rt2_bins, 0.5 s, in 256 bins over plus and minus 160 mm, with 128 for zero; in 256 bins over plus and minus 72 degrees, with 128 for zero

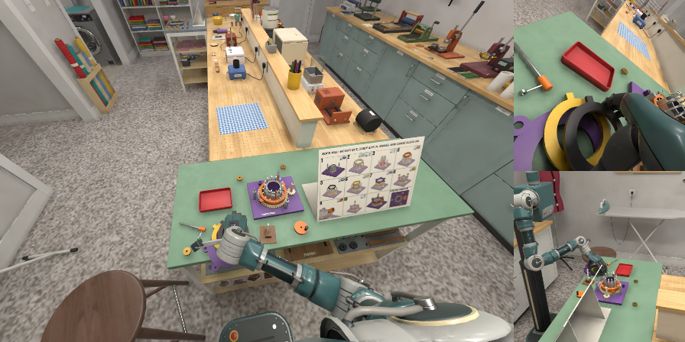R 418 25 29, 3 1 -100, 100 -7 3, 96, tips 15 -14 121, 21 111 121, 4 110 124, -13 106 122, -28 103 103. Base. Head -10 50. Camera 128 -16 731, 63 -11 -77, -18 -98 0

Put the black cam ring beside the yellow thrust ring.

0 127 128 123 128 128 128 5 129 127 127 128 128 128 128 128 128 128 128 128 128 128 128 128 128 128 128 128
